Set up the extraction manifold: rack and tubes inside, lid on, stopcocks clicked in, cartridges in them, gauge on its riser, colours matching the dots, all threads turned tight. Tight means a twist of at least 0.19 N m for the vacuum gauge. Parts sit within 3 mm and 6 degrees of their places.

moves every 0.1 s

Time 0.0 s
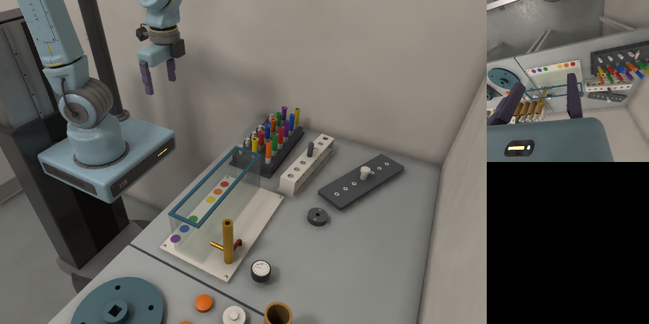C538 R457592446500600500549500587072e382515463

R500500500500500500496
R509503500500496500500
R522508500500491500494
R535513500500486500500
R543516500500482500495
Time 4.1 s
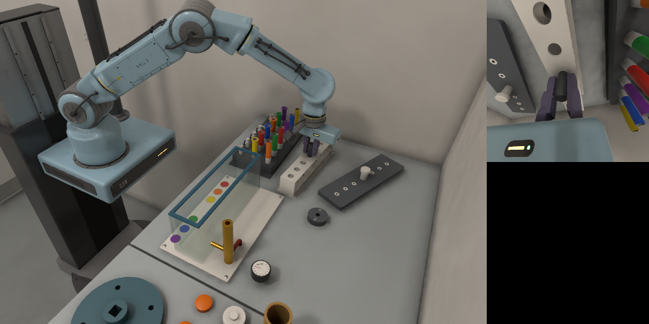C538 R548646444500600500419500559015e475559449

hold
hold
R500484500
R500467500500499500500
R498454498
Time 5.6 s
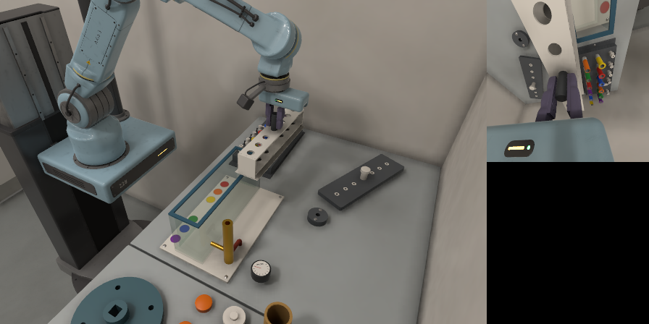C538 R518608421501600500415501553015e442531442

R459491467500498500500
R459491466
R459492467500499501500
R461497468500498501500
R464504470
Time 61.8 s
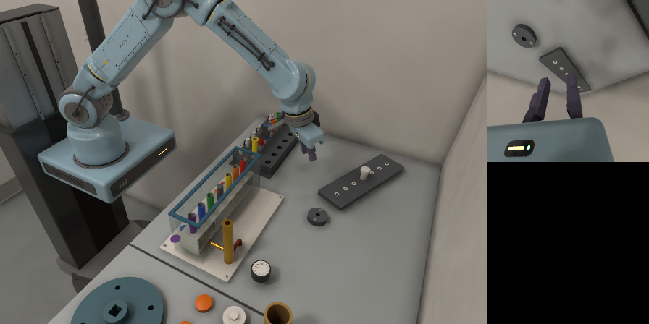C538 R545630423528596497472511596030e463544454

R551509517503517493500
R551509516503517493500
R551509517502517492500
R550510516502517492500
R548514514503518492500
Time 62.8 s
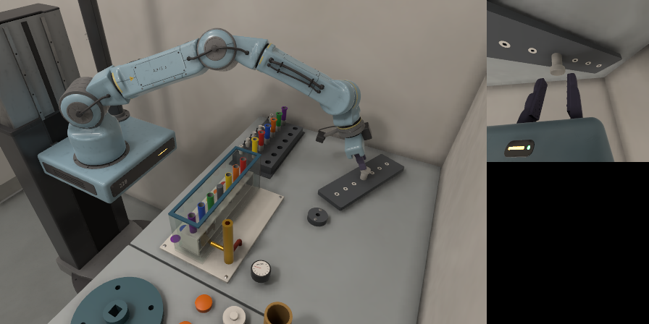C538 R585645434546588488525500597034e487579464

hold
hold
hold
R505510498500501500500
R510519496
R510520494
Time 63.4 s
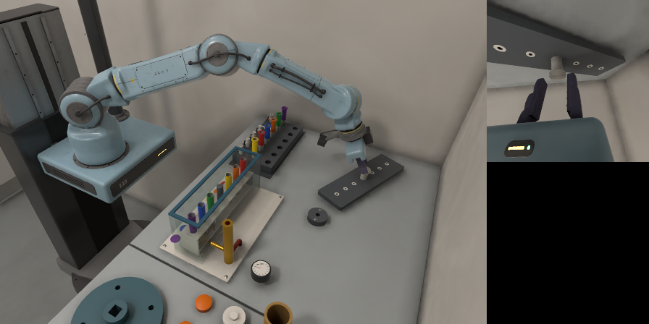C538 R587649433546588488526500597034e489584463

R506512494
R503506496
hold
hold
R500501500500500500466
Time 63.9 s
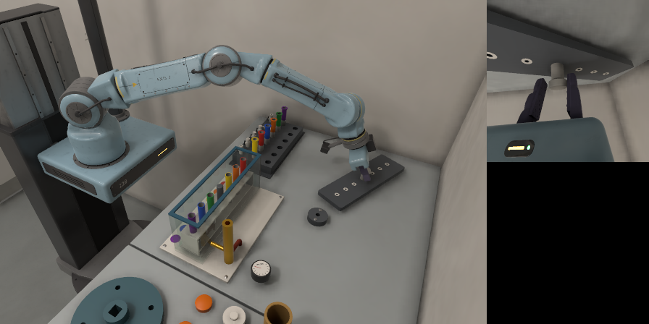C538 R589652431546588488526500597034e490589461

hold
R500500500
hold
hold
hold
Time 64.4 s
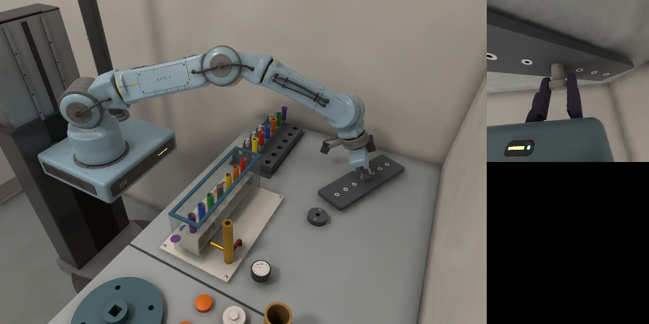C538 R589653431546588488526500597025e490589461

hold
hold
hold
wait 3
R499484500500499500500
R496469499500498500500
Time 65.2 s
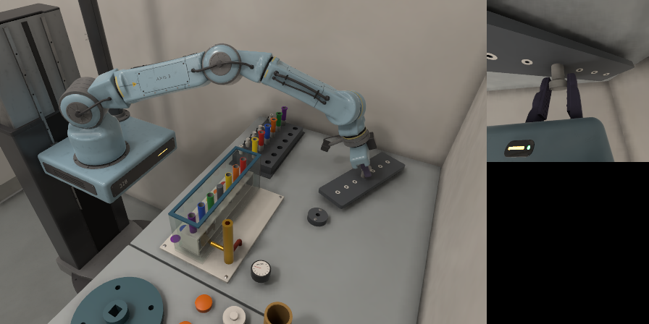C538 R589648431546588488525500597025e489588461

R486461496500497500500
R474462492500495500500
R463469487500495500500e475447501
R456479485500495500500
R454485484499495500500
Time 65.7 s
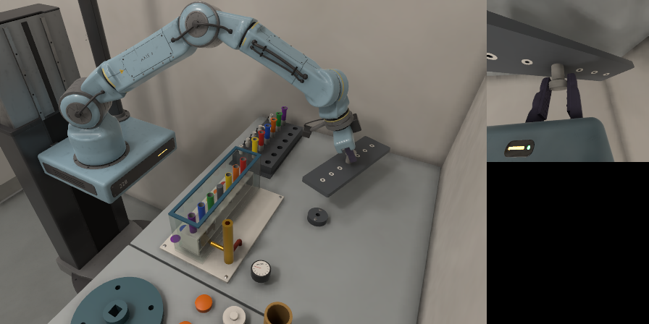C538 R571633426547588492516500599025e478563460

R453484484499495500500
R453485484500495501500
R453486484500495501500
R454485483500495500500
R454484484500495500500
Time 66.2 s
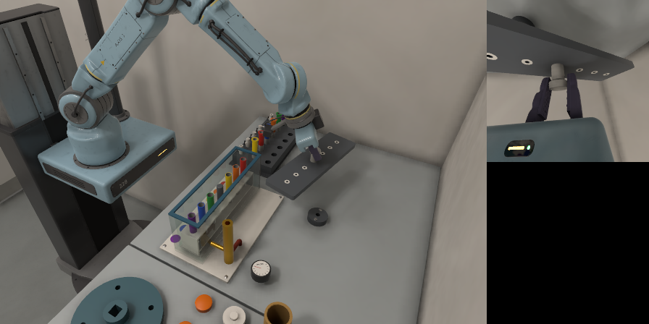C538 R545625417547588496507500600025e460541452

R454485484500496500500
R454486484500496500500
R453485483500495501500
R453485483500495501500
R454485483500495500500
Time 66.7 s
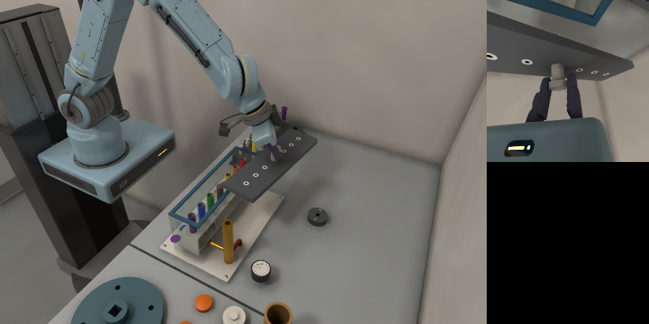C538 R519617408547588500498501600025e439528445

R454485483500495500500
R454485483500495500500
R454486484500495500500
R456491484500495500500
R460498485500495500500
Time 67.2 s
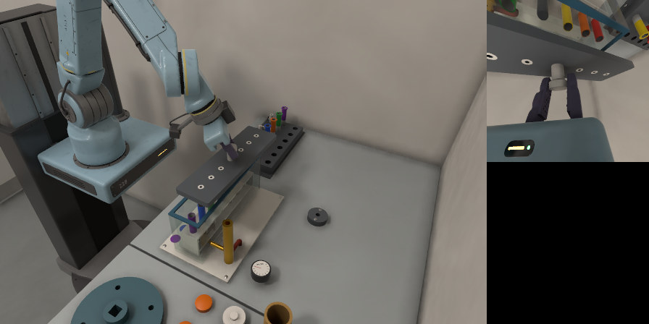C538 R494611400547588505488501599025e421521443

R474510490500496500500
R488518495500497500500e505502493
R497514499
hold
R499499500500500500500
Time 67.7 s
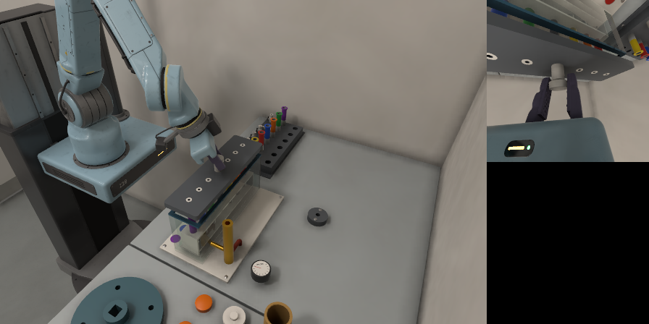C538 R489617398547588507484501599025e420521440

hold
hold
hold
R501505500502500502500
R501510500503500503500
R501508498502500502500
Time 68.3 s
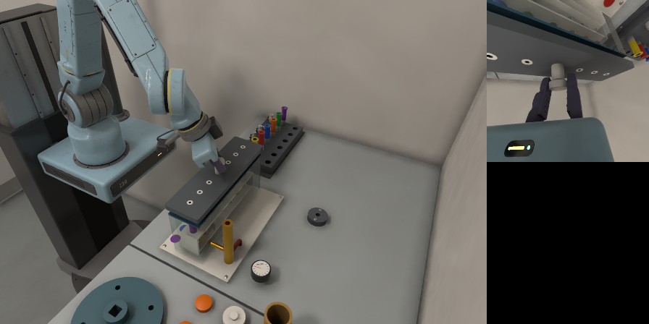C538 R489619398544589510484497599025e423522439

R500503498
R500502499498500498500
R500503501497500497500
R499503501498500498500
R499504501
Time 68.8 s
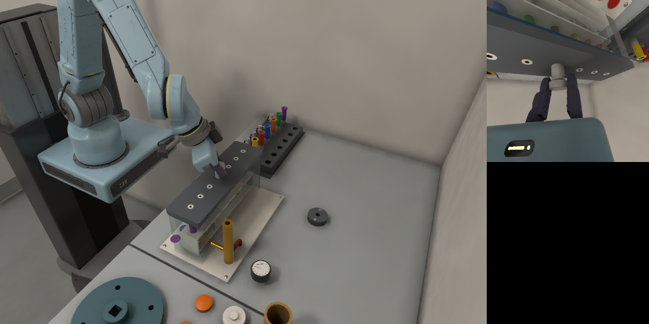C538 R489622398546588508484500599025e423523438

hold
hold
hold
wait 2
R500501501500500500510
R500501501500500500507
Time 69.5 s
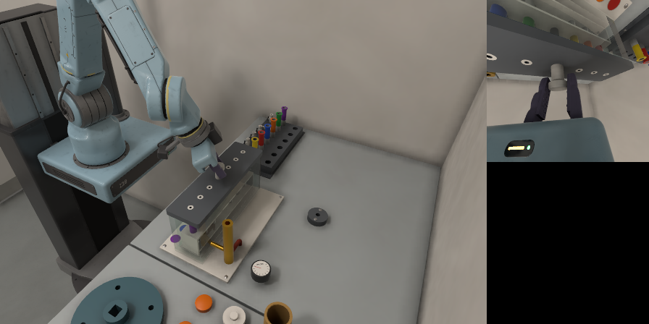C538 R489622398546588508484500599031e423523437

R500501500
hold
R498497500
R495492501
R492485502500501500500
R488478501501502502500
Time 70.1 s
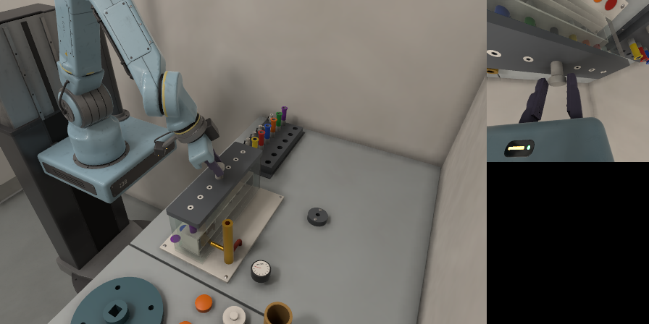C538 R487619399546588507485500599032e420521440

R490478506501504504500
R496487517502507506500
R504498529502509507496
R510507538502510508500
R514511543501510508495
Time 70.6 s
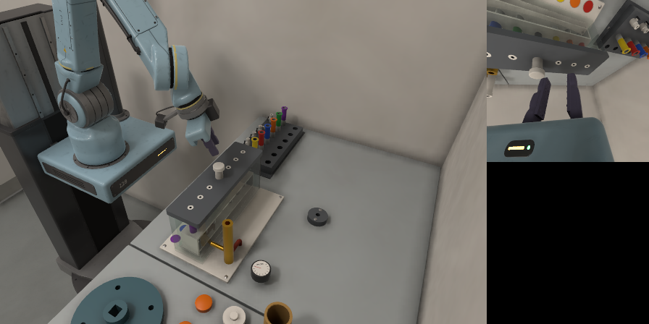C538 R487614410537593505498496600028e416519449

R515512545501511508500
R515513547502511509497
R515513547502511509500
R515513546502512508500
R514513546502512508500
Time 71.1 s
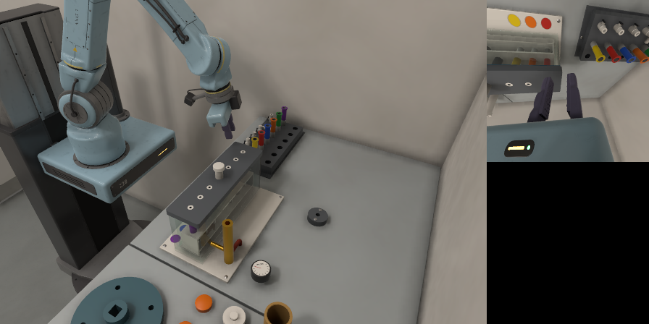C538 R495621436523597501520494598023e425520458

R514517544502512509497
R513522540501512509500
R510529532501512509500
R507535523501512508500e534519519
R503536515501511507500
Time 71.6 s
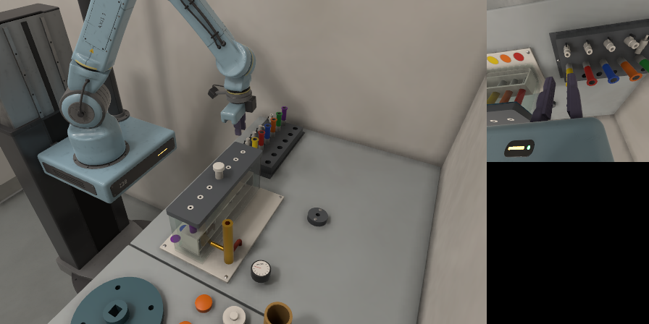C538 R502635455507600500542497591020e441528468

R501530508500508506500
R500519502500505504497
R500509500
hold
hold
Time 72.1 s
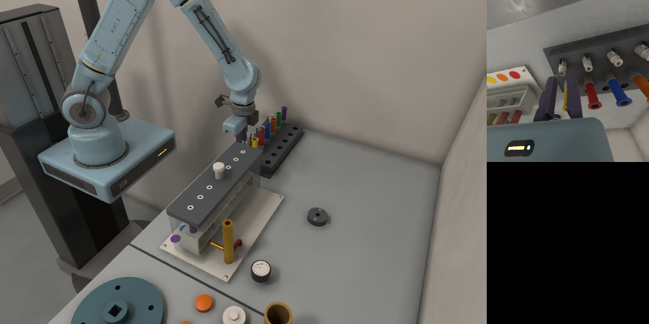C538 R502644457500600500550500587017e449533471

hold
hold
R500506500
R499513500
R499513499
R499509497
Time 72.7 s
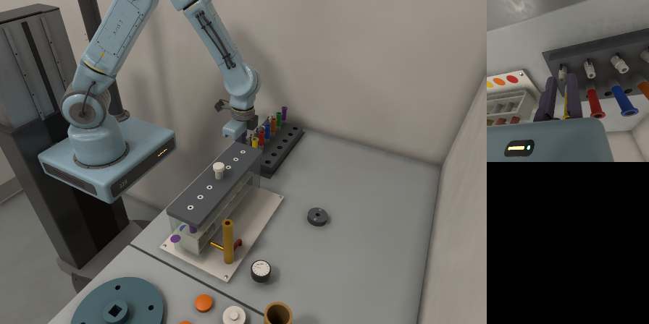C538 R502648457500600500550500587017e452534471

R499505498
hold
R500500500
R500500500500500500483
hold
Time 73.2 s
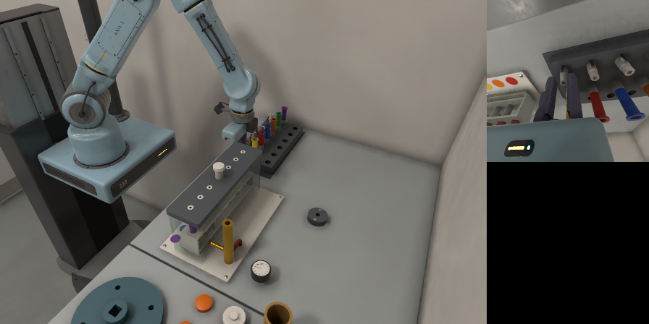C538 R501650456500600500550500587017e452535470

R500500500
hold
hold
hold
hold
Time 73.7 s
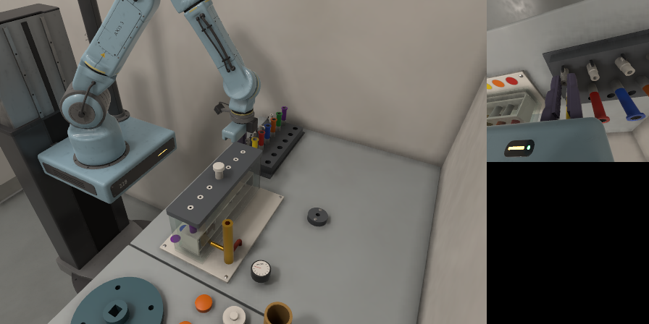C538 R501650456500600500550500587010e452535470

hold
R500487500
R500472498
R500461493
R501458486
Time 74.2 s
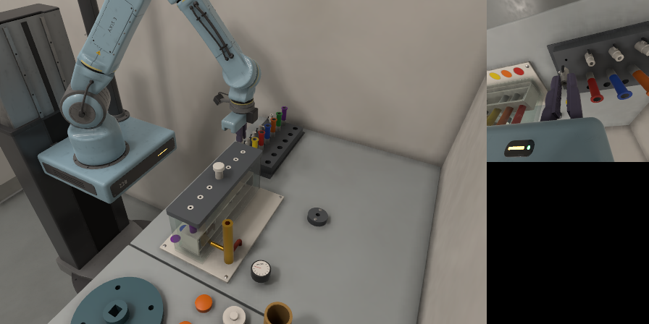C538 R501639455501600500550499587010e446530470

R501460478
R501464470
R501470463
R501475459
R502479458
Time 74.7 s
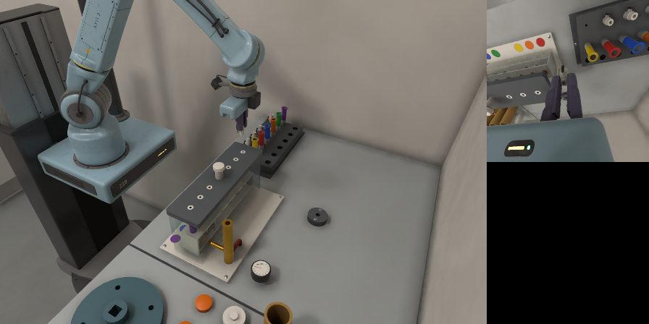C538 R502621438500600500550499587010e438525462

R502481460
R501486466
R501492473
R501502483
R500510490
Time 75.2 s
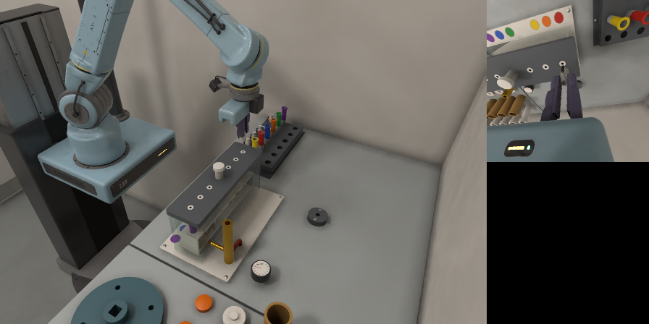C538 R502615421500600500550499587010e439526456

R500510495499500500500
hold
hold
hold
hold
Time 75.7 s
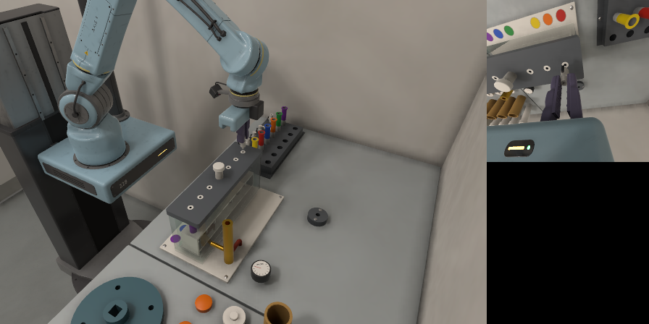C538 R502617420500600500550500587010e440527455

R500506501501500500500
R500511501
R500513500
R499512500500501499500
R500514501
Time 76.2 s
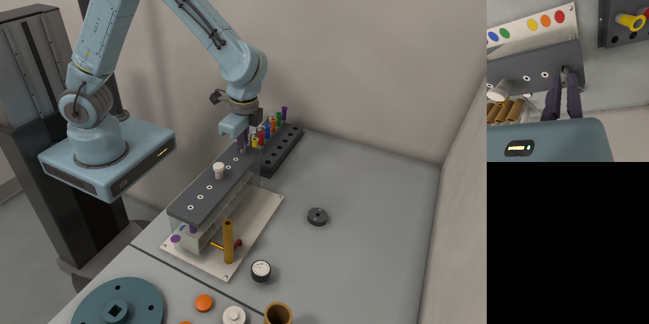C538 R502622420502600500551499586010e442528455

R500512500
R500513501
R500511501
R500505501
R500498501
R500496501
